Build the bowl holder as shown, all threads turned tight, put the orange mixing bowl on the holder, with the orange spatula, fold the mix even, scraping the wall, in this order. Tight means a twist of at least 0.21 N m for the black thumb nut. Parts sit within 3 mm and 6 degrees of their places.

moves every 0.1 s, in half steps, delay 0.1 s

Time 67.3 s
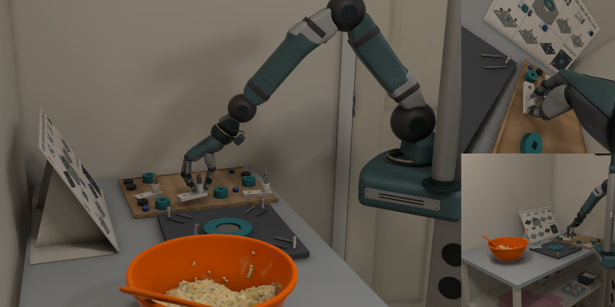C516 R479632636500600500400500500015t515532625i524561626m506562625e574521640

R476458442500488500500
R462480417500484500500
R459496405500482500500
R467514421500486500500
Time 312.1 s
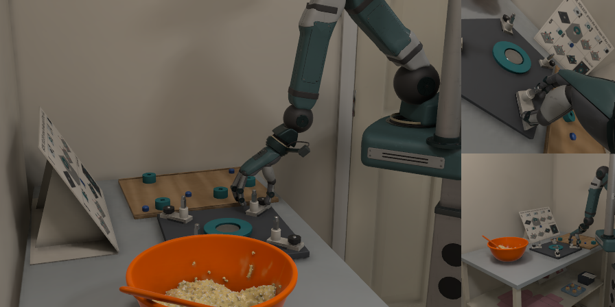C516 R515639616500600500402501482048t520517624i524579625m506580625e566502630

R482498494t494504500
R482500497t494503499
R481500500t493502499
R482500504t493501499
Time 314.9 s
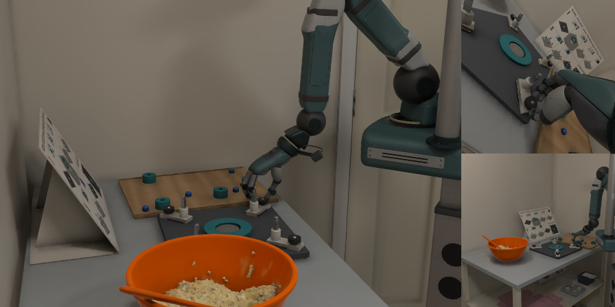C516 R520640622488599508404491472020t510530622i523565623m506565622e565502632

Rm500501503
R504498495500500500500t507498502i501502501m500503502
Rt504515497i500494499m500495499
Rt503528492i499488497m500490496
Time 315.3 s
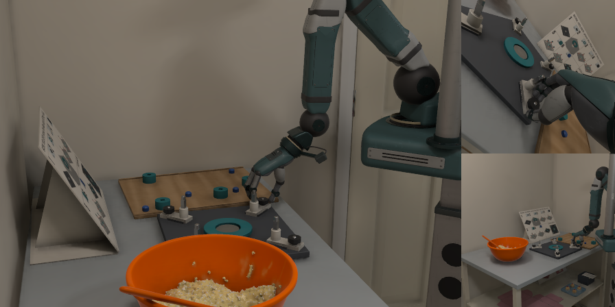C516 R521640621487599509405490470028t515525624i524570625m506567625e565502631

Rt503529489i498486496m500487494
Rt502520493i499492498m500491496
R497500499493508500500t502523492i498488497m499487495
R497500502485518498500t503526490i498487497m499486495
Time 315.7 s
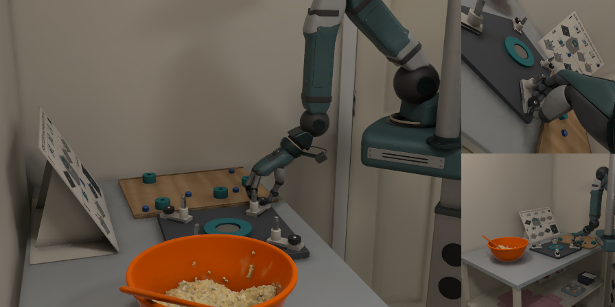C516 R521640621488599509405491470021t515530623i524567625m506566625e565502631

R497500502479526497500t504530488i498486496m499484494
R497500502479526497500
R498500504479526497500
R498500504477526498500
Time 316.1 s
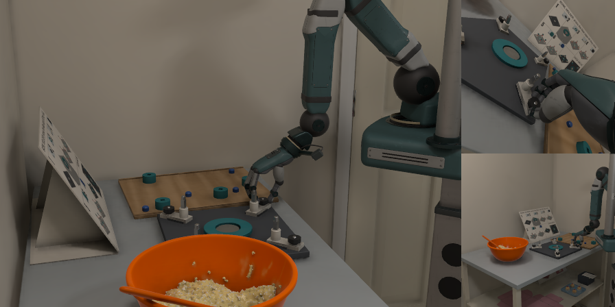C516 R521640621490599496401490488020t513530624i524565625m505565625e565503631

R498500504477528500500
R499502506477526500500t508531487
R499502506478526502500
R500502504476526503500
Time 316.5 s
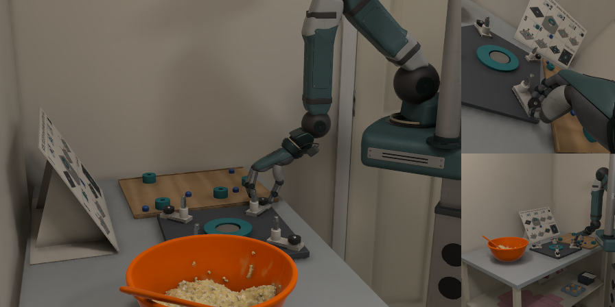C516 R521640621489598483401490508020t511530624i524565625m505565625e564504632

R500502504475526506500
R499502503477524505500
R499502503483516503500t511530487
hold
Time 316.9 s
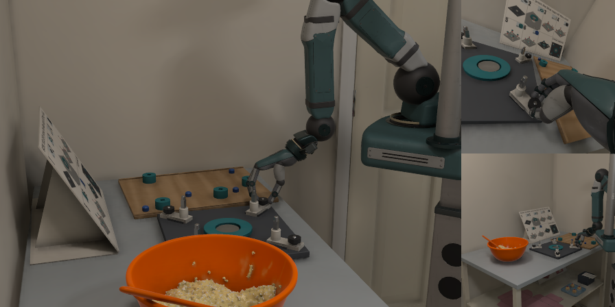C516 R521639621482594470404490526020t510530623i524565625m505566625e561506633

hold
hold
Rt513530488m500484493
hold
R497504499499502498500
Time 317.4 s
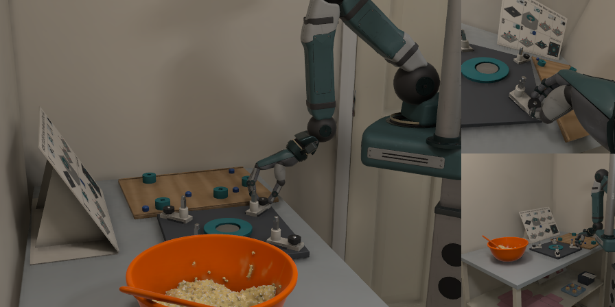C516 R521639621481593469405490528020t511530623i524564625m506566625e560506633

Rt513531487
hold
Rt512527490i497489496m499486494
Rt505511497i499495499m500494498
R497504499500500500500t500499500i500501500m500501500
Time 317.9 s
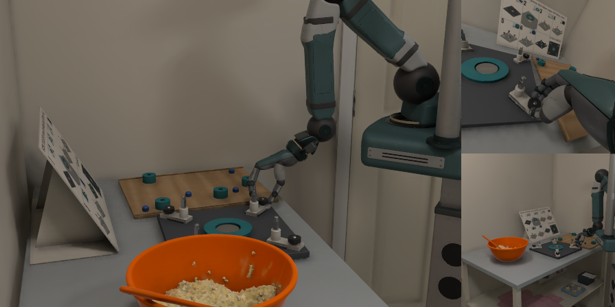C516 R521639621481593468405490528020t511530623i524564625m506566625e561506633

Rt500497500i501503500m500503500
Rt501497500i500504500m500504500
R498502501t501498500
Ri500501500m500501500
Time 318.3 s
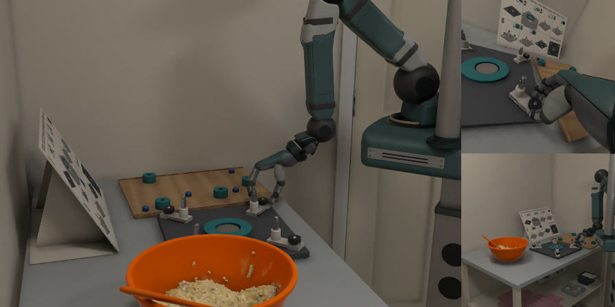C516 R521640621481593468405490528027t510526623i524568625m506569625e560507633

R500500500506492499500i500499500m500499500
R499498498517484497500
R499498498521478496500
R499498498524476497500
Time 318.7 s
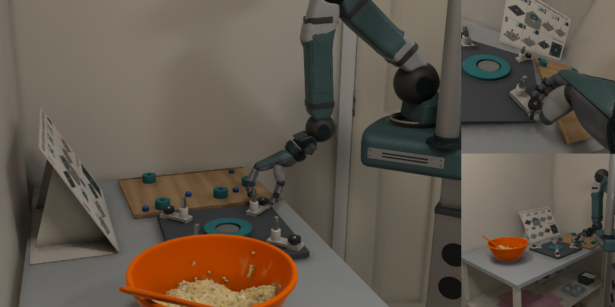C516 R521640621484595472403490523028t511526623i524568625m506569625e561506633

R499500498524474497500t501498500
R499498498522474498500
R501498497522474501500
R501498497522474501500
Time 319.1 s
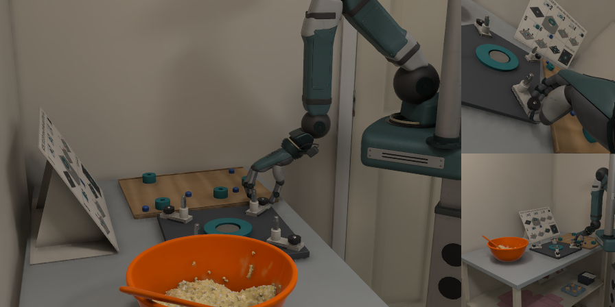C516 R521640621489599487401490503029t511524624i524568625m506569625e564504632

R500500496522474501500
R500500496520474502500
R502500496521474503500t501500500i500501500
R502500496521476503500t502500500
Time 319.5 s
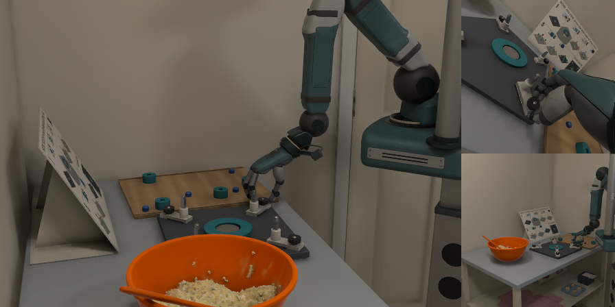C516 R521640621489599502402490480030t511524624i524568625m506569625e565503631

R501500497514484503500t503500500
R499500498506492501500t503500501i499501501
hold
Rt501502500i500498500m500497500
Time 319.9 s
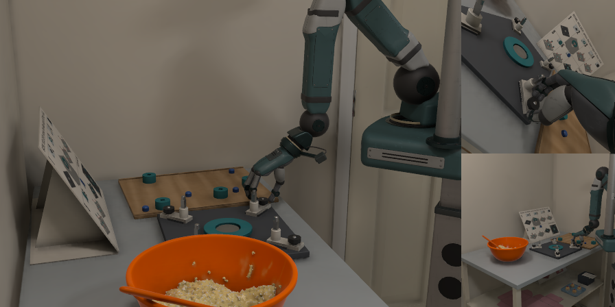C516 R521640621487599509405490470030t514524624i524569625m506569625e565503631

Rt500505500i500494500m500496500
Rt500505500m500496500
Ri500495500m500496500
Rt501508498i499496498m500496498
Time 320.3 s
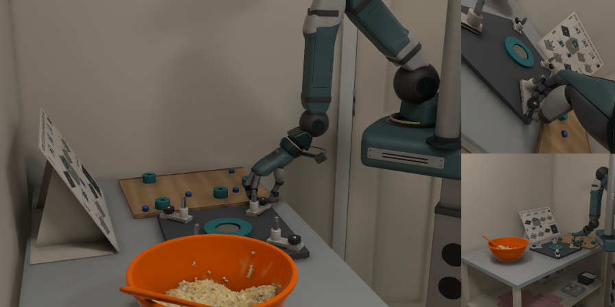C516 R521640621487599509405490469025t515526624i524566626m506566625e565503631

Rt502521493i498490496m500491496
Rt504532487i498485494m499486493
R501500502492510498500i498484495m499485494
R499498503485520498500t503531488i498483495m499484494
R499498503479524497500
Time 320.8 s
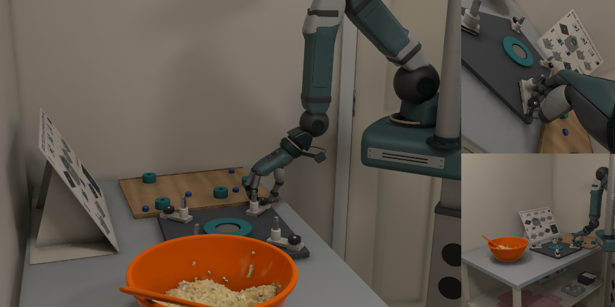C516 R521640621488599506404490474021t515529624i524564625m505565625e565503631

R499498503479526497500
R499500503479526497500
R499500503478526499500
R500500504478526499500
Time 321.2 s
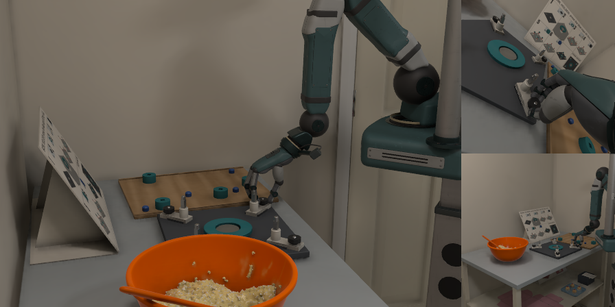C516 R521640621491599493401490494020t512529624i525563625m505564625e564503632

R500500504478526499500t509530488i496485494
R500500504478526502500
R500500504477526505500
R500500504477524505500t512530488m500485493
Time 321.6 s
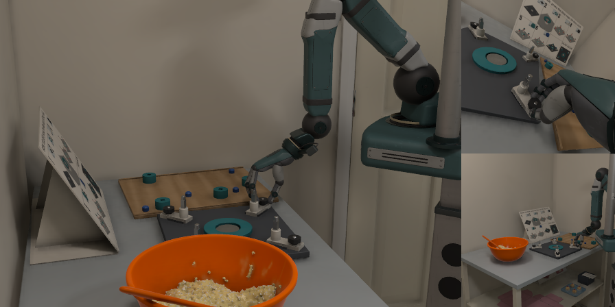C516 R521640621487597479401490514019t509530623i525563625m505565625e563504632

R500502504477524505500
R500502504483518503500
Rt514530488
hold
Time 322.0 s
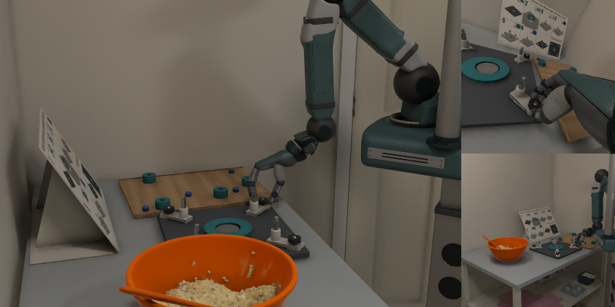C516 R521640621481593468405490528019t509530623i525562625m505565625e560506633

Rt515531487m500484493
hold
hold
Rt510519494i498491497m500490496
Rt501503499i500498499m500498499
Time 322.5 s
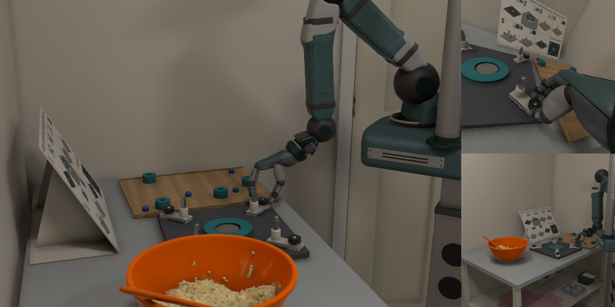C516 R521640621481593468405490528020t510529623i525562625m506565625e560506633

Rt499498500i500502500m500501500
Rt500497500i500504500m500503500
Rt501496500i499504500m500504500
Rt501497500
Ri500502500m500501500
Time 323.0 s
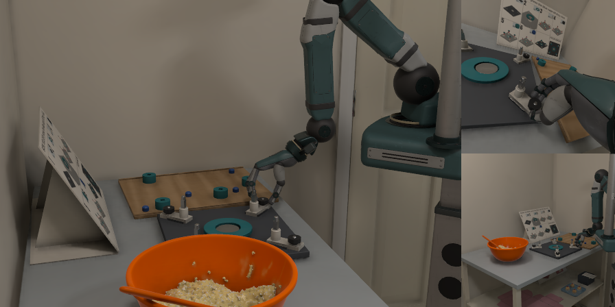C516 R521640621481593468405490529026t509526623i525566625m506568625e560507633

Rt502499500i500502500
R500500500504496500500t504500501
R499498498512488497500t504500501
R499498498520480497500t504500501i499501500
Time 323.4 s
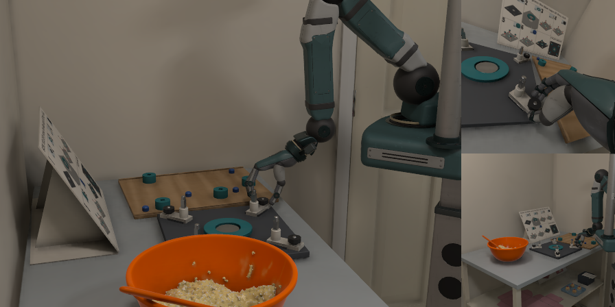C516 R520640621482594470404490526030t512524624i525569625m506569625e560507633

R501498497522476498500
R501498497522476498500
R499498498522476498500
R499498498522474498500
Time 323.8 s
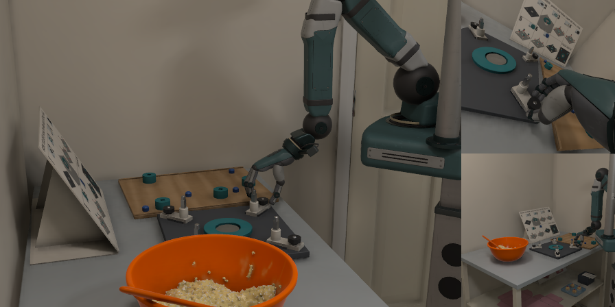C516 R521640621488598485401489506031t515524624i524569625m506569625e563504632

R500500496523474500500
R500500496522474501500
R501500497520474502500
R501500497521474503500
